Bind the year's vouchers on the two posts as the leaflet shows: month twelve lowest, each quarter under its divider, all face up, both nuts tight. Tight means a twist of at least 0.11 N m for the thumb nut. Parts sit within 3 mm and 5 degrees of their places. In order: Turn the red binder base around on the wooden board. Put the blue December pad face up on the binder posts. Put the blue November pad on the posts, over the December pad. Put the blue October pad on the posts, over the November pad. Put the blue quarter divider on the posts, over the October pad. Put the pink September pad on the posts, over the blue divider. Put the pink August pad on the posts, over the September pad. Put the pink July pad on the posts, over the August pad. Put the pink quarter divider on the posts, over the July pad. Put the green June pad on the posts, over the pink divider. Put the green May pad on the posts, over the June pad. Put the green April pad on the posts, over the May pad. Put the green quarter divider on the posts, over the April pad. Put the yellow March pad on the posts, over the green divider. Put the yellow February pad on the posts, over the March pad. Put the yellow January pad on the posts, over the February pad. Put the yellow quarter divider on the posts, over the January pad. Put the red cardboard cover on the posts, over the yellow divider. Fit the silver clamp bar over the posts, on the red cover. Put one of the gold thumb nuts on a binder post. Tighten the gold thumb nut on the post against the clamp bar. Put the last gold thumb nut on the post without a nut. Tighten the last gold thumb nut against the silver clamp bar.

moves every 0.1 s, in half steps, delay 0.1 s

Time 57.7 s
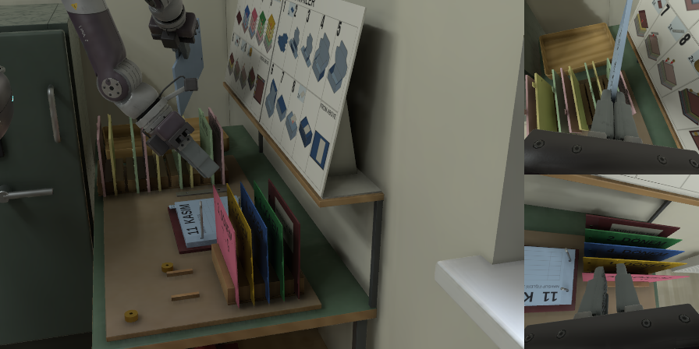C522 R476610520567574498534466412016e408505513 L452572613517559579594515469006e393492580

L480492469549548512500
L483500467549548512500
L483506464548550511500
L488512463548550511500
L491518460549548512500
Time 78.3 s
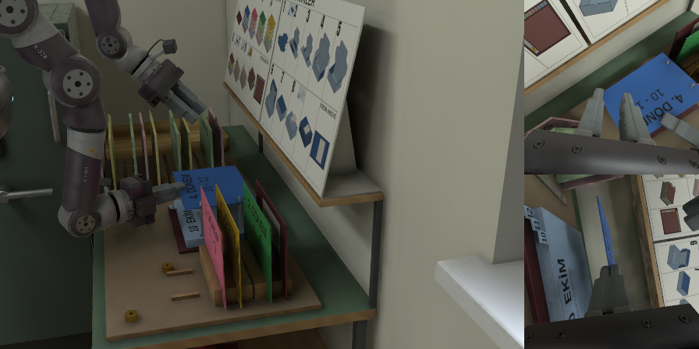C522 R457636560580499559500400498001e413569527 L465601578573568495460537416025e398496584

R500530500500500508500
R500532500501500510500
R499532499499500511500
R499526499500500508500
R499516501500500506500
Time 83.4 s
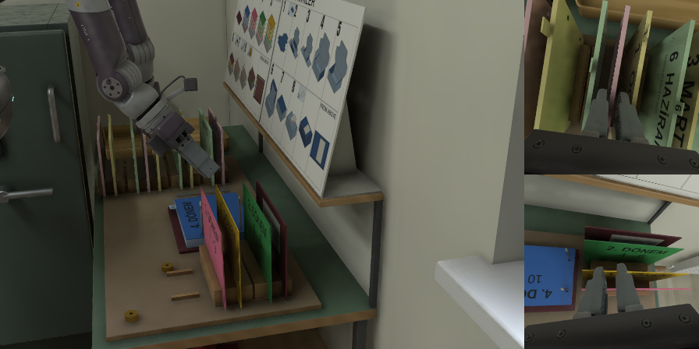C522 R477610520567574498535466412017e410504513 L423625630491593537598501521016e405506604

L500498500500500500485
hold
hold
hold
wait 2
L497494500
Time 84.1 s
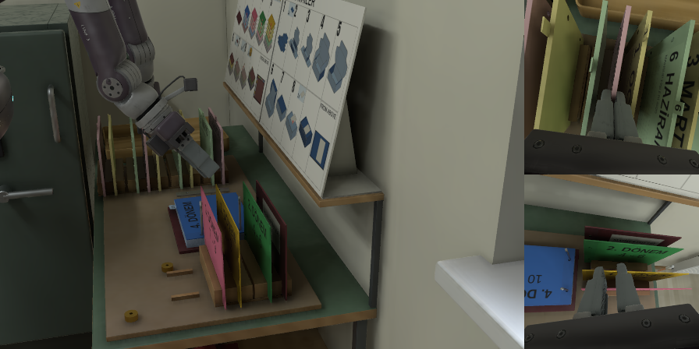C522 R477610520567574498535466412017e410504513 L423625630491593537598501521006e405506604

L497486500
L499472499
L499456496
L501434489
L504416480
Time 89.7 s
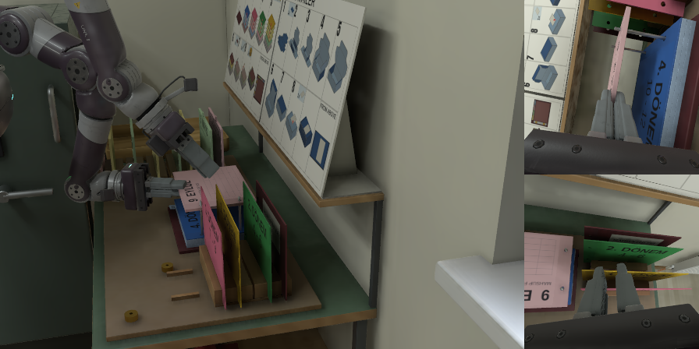C522 R477610520567574498535466412017e410504513 L457637560599500485500600502006e412571565

L499534501510500508500
L499536501508500509500
L500528500507500507500
L499520501507500505500
L499510501
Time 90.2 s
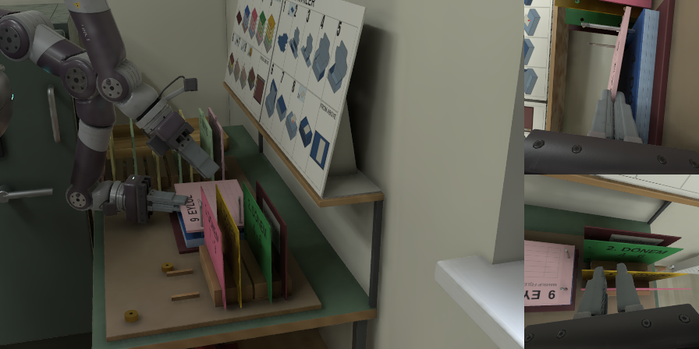C522 R477610520567574498535466412017e410504513 L457646560599508485494599509006e411574565

hold
hold
hold
L497498500500500500514
L497498500500500500510
hold
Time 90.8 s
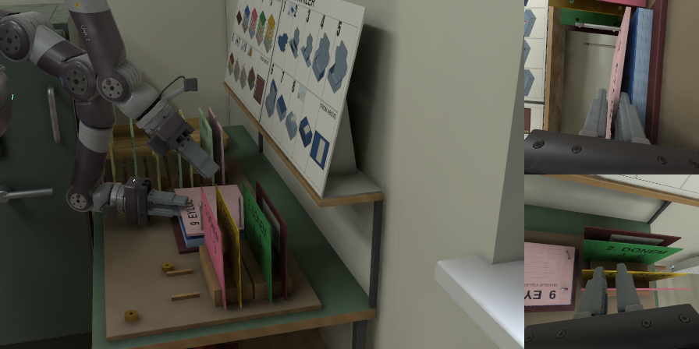C522 R477610520567574498535466412017e410504513 L457647560598508484493599510016e411575565

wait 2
L497498503
L494498508
L486498518
L477496529
L468496539
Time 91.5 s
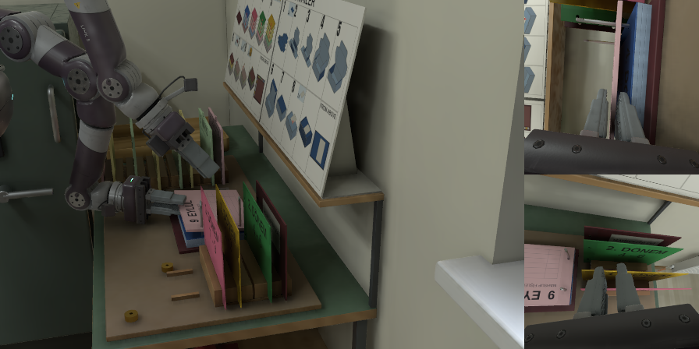C522 R477610520567574498535466412017e410504513 L454647564598508484493599510016e411575568

L467498544
L468498539
L471494531
L476488521499498499500
L489476518492492497500
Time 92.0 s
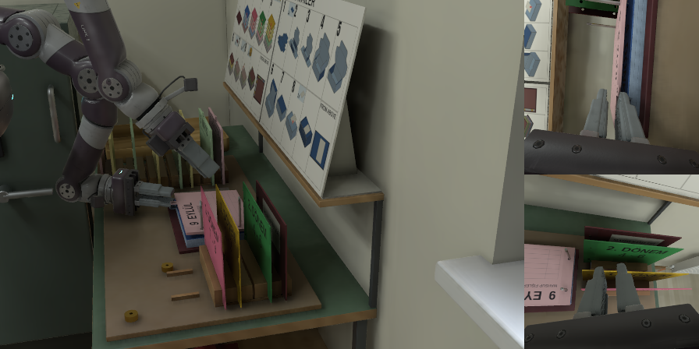C522 R477610520567574498535466412017e410504513 L446645573599508486493599508016e412577577

L500462521483482493500
L513450532471470491500
L527442545460456488500
L535436554451446485500
L535434557447442483500
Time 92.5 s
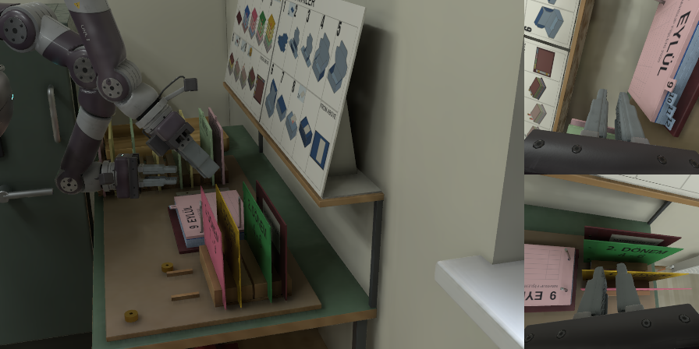C522 R477610520567574498535466412017e410504513 L452632583599500515503598478016e413567569

L531436558444440483500
L525438561444438483500
L521442559444438483500
L518448556443438484500
L515454556443438484500
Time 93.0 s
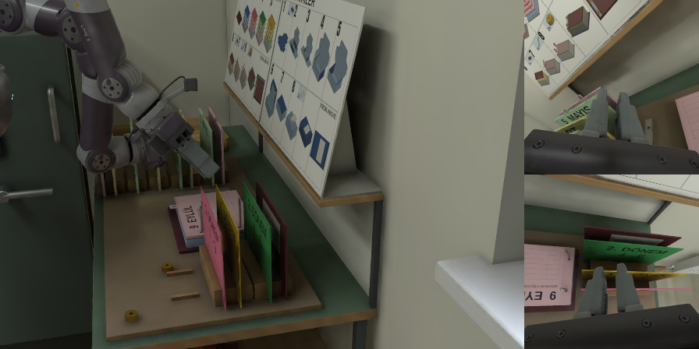C522 R477610520567574498535466412017e410504513 L460615601573510567543569442016e413544562

L513458556443440484500
L510464556443440484500
L510470556443440484500
L511478557443440484500
L511484557443440484500
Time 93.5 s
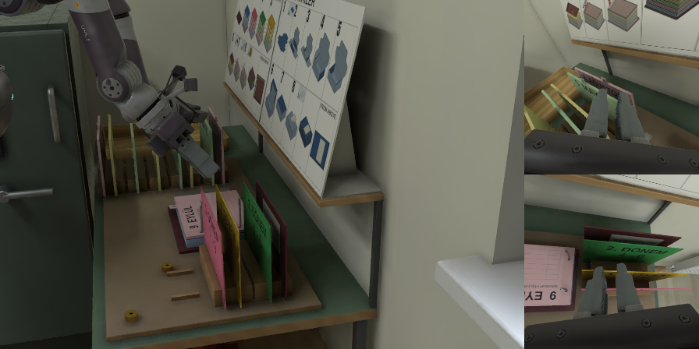C522 R477610520567574498535466412017e410504513 L463608616533544584582530452016e413523573

L511490557444442486500
L511496554444444486500
L513502556444442483500
L511508557444442483500
L511514554448446485500
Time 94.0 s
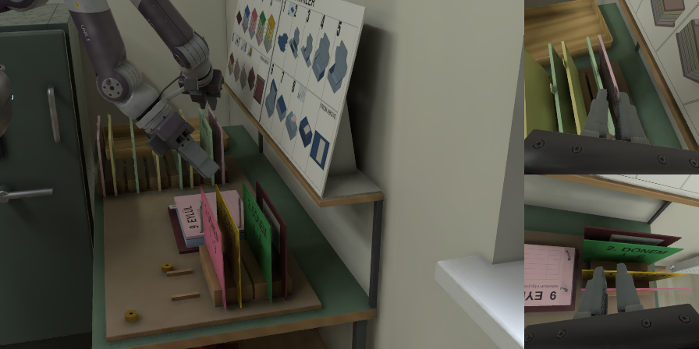C522 R477610520567574498535466412017e410504513 L467609630503578563600503491016e413517593

L510516547453452486500
R497498500 L508514536464464490500
L504510523476476492500
L499504511486486496500
hold
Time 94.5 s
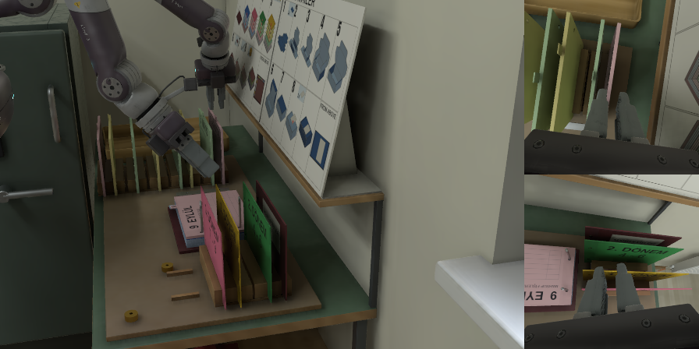C522 R476610520567574498535466412017e410504513 L469612639495593537598497522016e414523606

L499498499
hold
hold
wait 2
L496498498
hold
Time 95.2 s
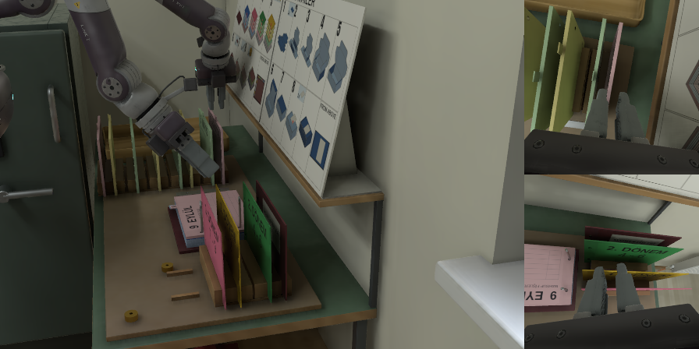C522 R477610520567574498535466412017e410504513 L469612639495593537598497522016e414523606

hold
hold
L499506501
L496516504
L495528507501500499500
L495534510
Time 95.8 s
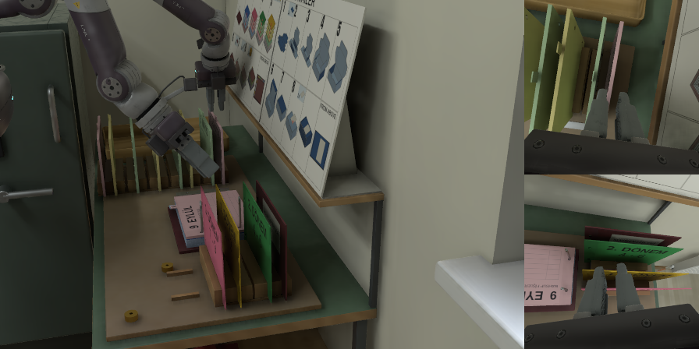C522 R477610520567574498535466412017e410504513 L469616640495593537598497522016e415525607

L495536512
L494534514
L495528512
L497518508
L496508504
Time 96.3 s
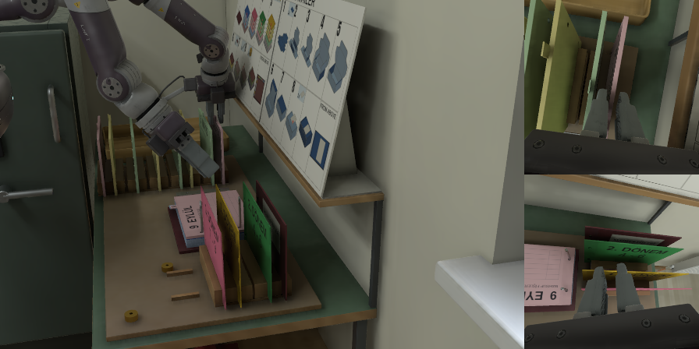C522 R477610520567574498535466412017e410504513 L468624643495593537598497522016e416531609

L497500500
hold
hold
L499498499500502500485
hold
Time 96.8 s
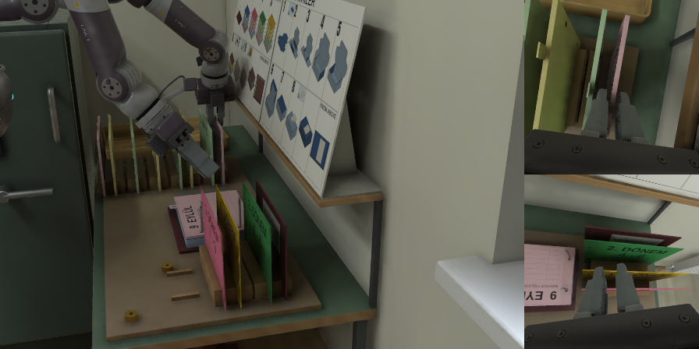C522 R477610520567574498535466412017e410504513 L468625643495593537598497522016e416531609

L497498500
hold
hold
hold
L500492500
L500484500
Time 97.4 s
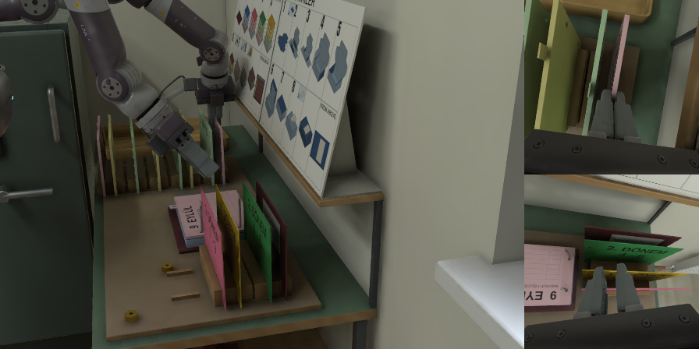C522 R477610520567574498535466412017e410504513 L468625643494593537598498521006e416531609

L501470499
L502456496
L502434487
L503416479501500499500
L503400470500500500500
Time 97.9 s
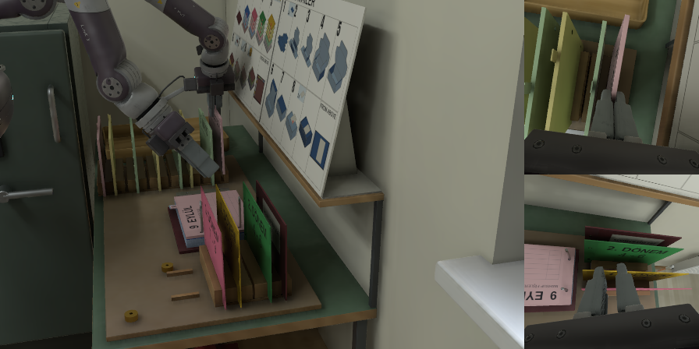C522 R477610520567574498535466413017e410504513 L469613641495593537598497521006e413521607

L503390462500500503500
L502388458503502506500
L501394459508508506500
L498402459517518507500
L492414459529528509500
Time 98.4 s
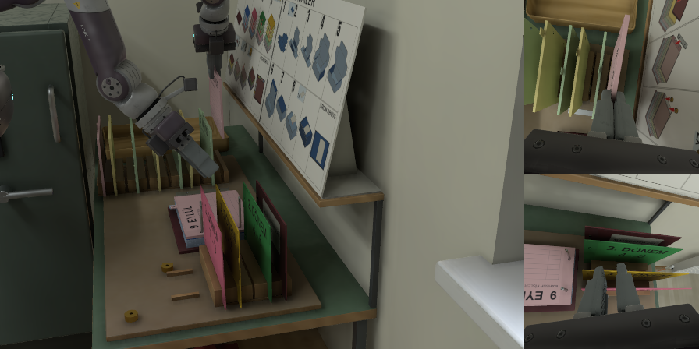C522 R477610520567574498535466412017e410504513 L470585631494591541599499516006e408508598

L484428461539538511500
L479440462545546511500
L475452463548548511500
L471462462549548512500
L468470462549548512500
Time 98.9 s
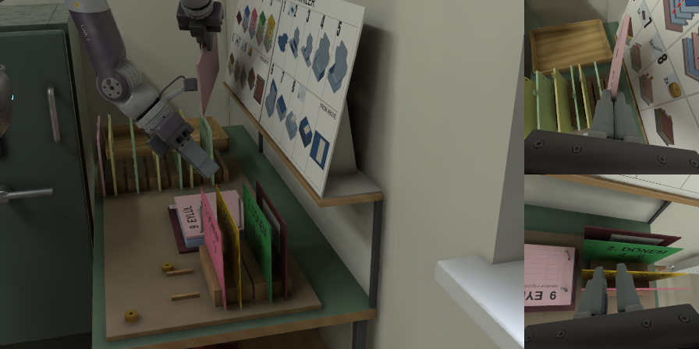C522 R477610520567574498535466412017e410504513 L465569621510567573597509478006e398495584

L469480460549548512500
L470490457549548512500
L471500453549548512500
L473510449547548514500
L477520445546548512500
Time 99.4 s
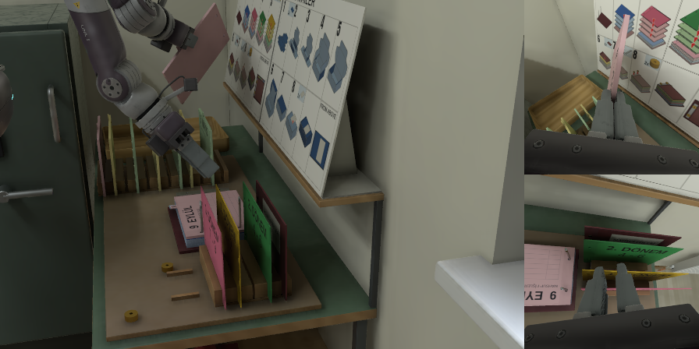C522 R477610520567574498535466412017e410504513 L458566609543531585576538447006e393493572

L479532441548548511500
L482542438549546510500
L488554433548546511500
L491566430549548512500
L497578428549548512500
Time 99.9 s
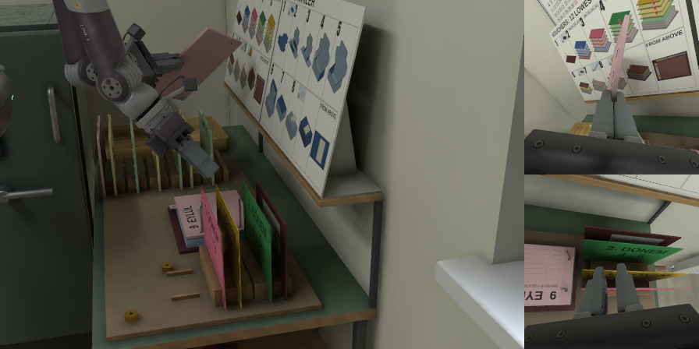C522 R477610520567574498535466412017e410504513 L454578591577503564544570444006e400511558

L501588426548548511500
L502600425548548511500
L505608428548548511500
L508612431548548511500
Re500500500 L509616438545546511500e529616523
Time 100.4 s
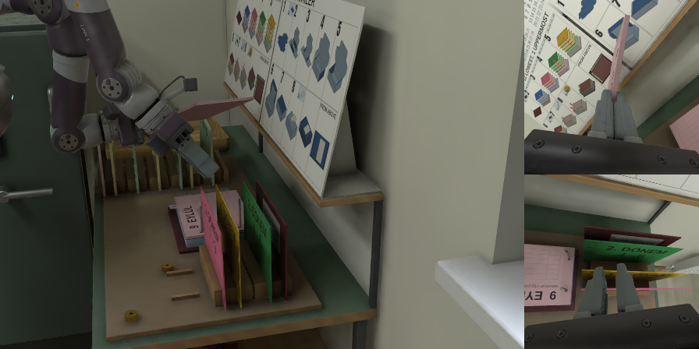C522 R477610520567574498535466412017e410504513 L455604570597492521515594470006e407545553

L507608448541542509500
L505592461535536509500
L501564475527526506500
L499540487517516504500
L502518496
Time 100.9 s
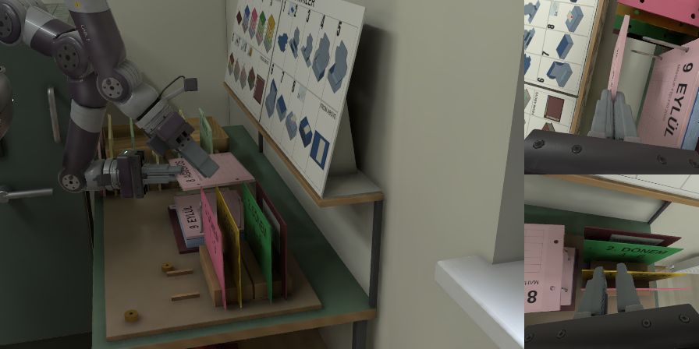C522 R477610520567574498535466412017e410504513 L456629558599498487502600498006e411564561

L503502503503500500500
hold
hold
hold
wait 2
L500498503
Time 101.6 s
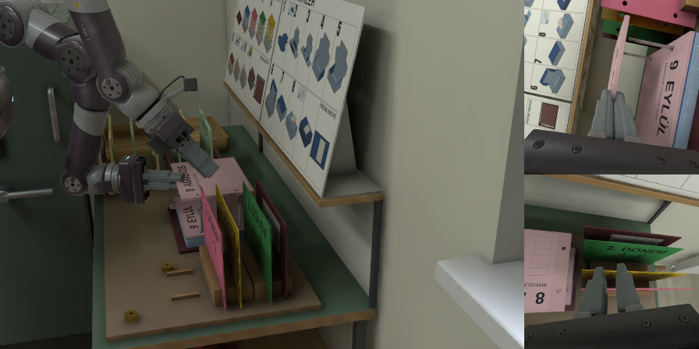C522 R477610520567574498535466412017e410504513 L456630558599499485501600500006e411564561

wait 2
L499496501
hold
L500498500
L503500500
L503502500500500500500
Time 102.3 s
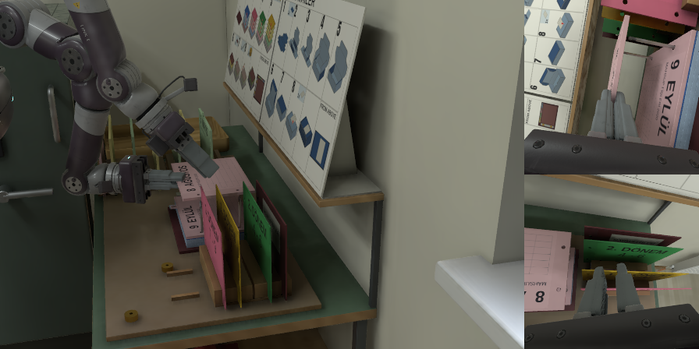C522 R477610520567574498535466412017e410504513 L457630558599499485501600500006e411564562

L503504500
L501508501500502500500
L499510501
L499508501
L499506501
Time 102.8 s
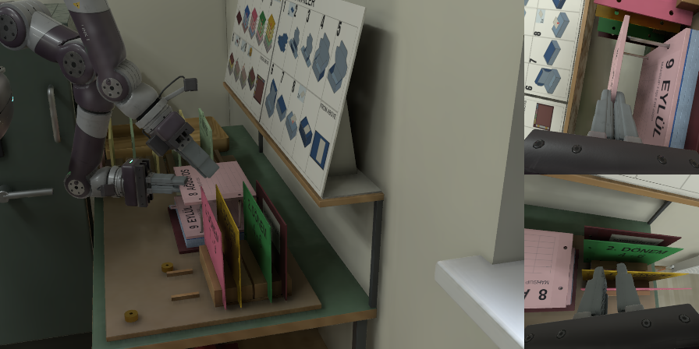C522 R477610520567574498535466412017e410504513 L458633558599499484501600500006e411566563

L499504501
hold
L497498500
hold
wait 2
L499502501
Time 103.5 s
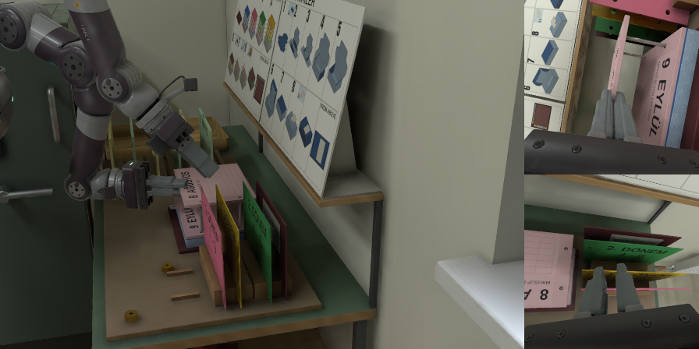C522 R477610520567574498535466412017e410504513 L458634558599500484500600500006e411567563

L499508501501500501500
L497518500503500503500
L497526500503500506500
L499532501502500509500
L499532501504500510500
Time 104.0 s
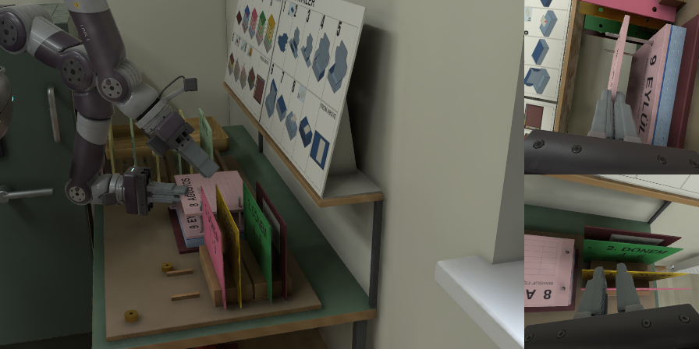C522 R477610520567574498535466412017e410504513 L458641558599505484495600502006e411570563

L499526501502500509500
L499518501503498506500
L499508501
L499500501500500500500
hold
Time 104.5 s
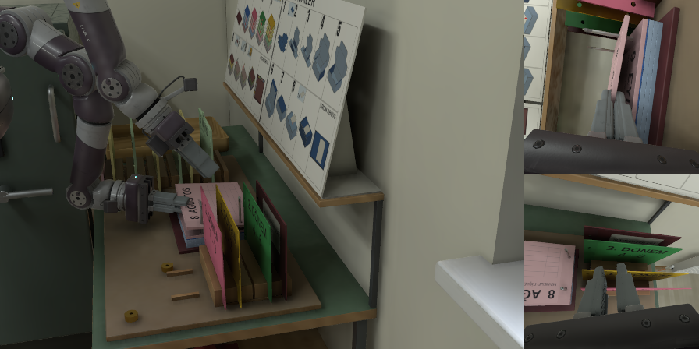C522 R477610520567574498535466412017e410504513 L458645558598510485491600503006e410572563

L499498501
L499498501500500500514
L499498501500500500510
hold
hold
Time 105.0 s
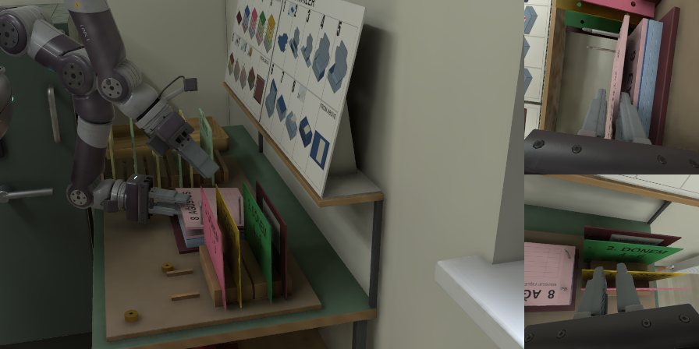C522 R477610520567574498535466412017e410504513 L458645558598510484491599503016e410572563

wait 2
L496498504
L489498512
L482498522
L473498533
L468498539
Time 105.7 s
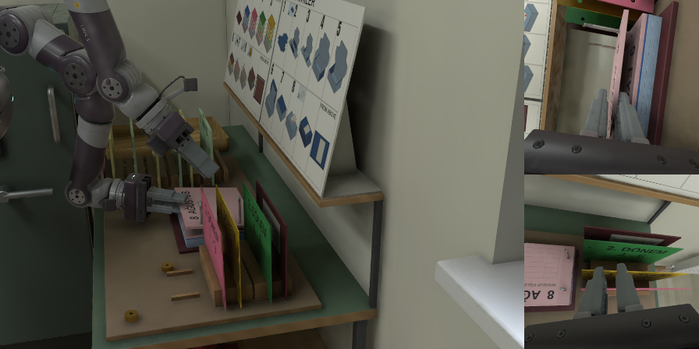C522 R477610520567574498535466412017e410504513 L456645561598510484490599503016e411572567

L470496541
L471496537
L475492526499498499500
L482482519496494498500
L493468519489486497500
